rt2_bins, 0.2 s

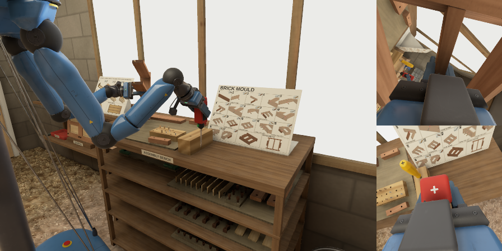R 584 -406 199, 70 5 -71, 8 -100 0, 46. L 669 174 226, 74 -68 0, 31 34 89, 22. Base. Camera -122 -1107 455, 63 71 -30, 74 -67 -3

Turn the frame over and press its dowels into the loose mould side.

0 128 128 128 128 128 128 156 140 128 130 157 102 146 255 128 128 128
